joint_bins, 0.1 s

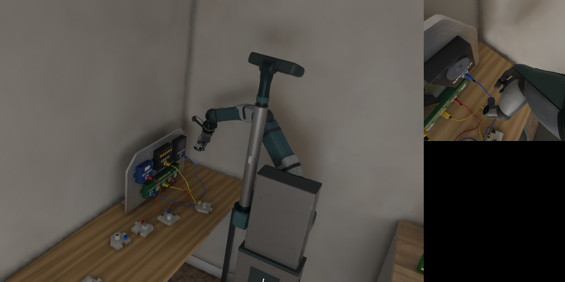R joints -68 41 74 52 71, 270 610 1046, -53 21 -82, 85 8 -52, 14, tips 17 26 107, 17 67 108, 7 44 74. Torso joints 671. Base. Camera -1434 -298 2020, 82 39 -42, 48 -87 11

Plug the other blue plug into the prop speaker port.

125 118 141 121 118 38 128 128 128 128 128 128 128 128 128 128 128 128 128
